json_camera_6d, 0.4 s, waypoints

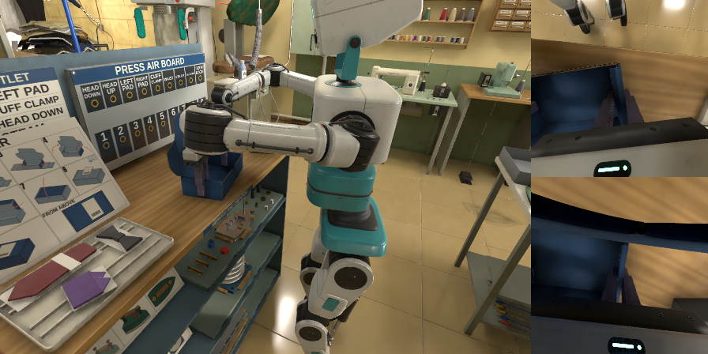R -162 -63 1120, -3 87 50, 21 -48 85, 9. L -207 42 928, -2 86 50, -20 49 -85, 22. Base. Camera 525, 3 -87 -49
{"right": {"position": [-0.162, -0.063, 1.120], "rotation": [-0.978, -0.127, 0.166, 0.207, -0.480, 0.853], "gripper": 0.009}, "left": {"position": [-0.207, 0.042, 0.928], "rotation": [0.979, 0.123, -0.165, -0.204, 0.487, -0.849], "gripper": 0.022}, "base": [0.000, 0.000, 0.000]}

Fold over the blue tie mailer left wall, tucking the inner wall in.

{"right": {"position": [-0.162, -0.062, 1.119], "rotation": [-0.978, -0.126, 0.166, 0.206, -0.475, 0.855], "gripper": 0.000}, "left": {"position": [-0.207, 0.045, 0.926], "rotation": [0.979, 0.123, -0.164, -0.203, 0.476, -0.856], "gripper": 0.001}, "base": [0.000, 0.000, 0.000]}
